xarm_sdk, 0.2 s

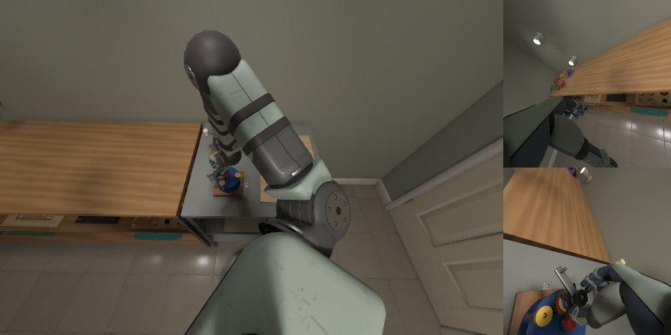R 448 -304 137, 0 0 -100, 98 -21 0, 33, tips 12 16 104, 20 63 105, 6 62 105, -8 34 55. L 511 278 422, 0 0 -100, -100 0 0, 81, tips 13 10 103, 18 -89 104, 3 -89 105, -11 -90 102. Base. Head -54 55. Camera 97 -57 734, 33 -46 -82, -81 -59 0
right.set_servo_cartesian([447.9, -304.5, 137.0, -179.8, 0.1, 77.6])
right.set_gripper_position(353)
right.move_thumb(12.2, 16.1, 103.9)
right.move_index(19.7, 62.6, 105.1)
right.move_middle(5.6, 61.9, 105.1)
right.move_ring(-8.1, 34.0, 55.1)
left.set_servo_cartesian([511.4, 278.3, 421.6, 179.9, -0.1, -90.0])
left.set_gripper_position(850)
left.move_thumb(12.6, 10.3, 103.3)
left.move_index(17.7, -89.0, 104.3)
left.move_middle(3.4, -89.5, 105.3)
left.move_ring(-10.6, -90.1, 102.1)
base.move(0.0, 0.0, 0.0)
head.move(-54.1, 55.1)

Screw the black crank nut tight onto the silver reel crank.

right.set_servo_cartesian([448.1, -305.2, 137.4, -179.8, 0.1, 93.1])
right.set_gripper_position(352)
right.move_thumb(12.1, 15.7, 103.9)
right.move_index(19.8, 62.5, 105.2)
right.move_middle(5.6, 61.8, 105.1)
right.move_ring(-8.1, 34.1, 54.3)
left.set_servo_cartesian([510.9, 277.0, 422.2, 179.9, 0.0, -90.0])
